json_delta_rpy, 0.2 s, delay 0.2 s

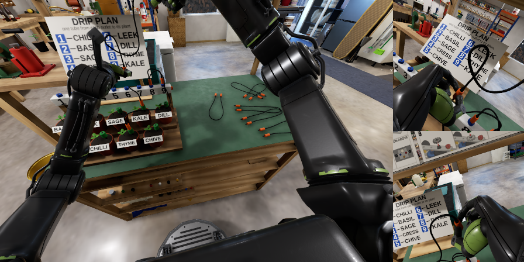R 677 -5 448, 41 70 -59, 89 -44 10, 2, tips 17 34 106, 20 56 108, 7 45 63, -10 43 56, -22 42 51. L 660 141 269, 72 -53 -45, -63 -77 -9, 1, tips 17 -34 106, 19 -57 108, 7 -44 64, -10 -42 58, -21 -41 52. Base. Camera 101 -16 492, 65 -14 -74, -21 -98 0

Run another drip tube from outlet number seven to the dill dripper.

{"right": {"position": {"x": 0.2, "y": -0.7, "z": -0.1}, "grip": 0.00, "thumb": {"thumb_x": 2.0, "thumb_y": 0.5, "thumb_z": 0.1}}, "left": {"position": {"x": 5.4, "y": -4.0, "z": -9.8}, "grip": 0.00}}
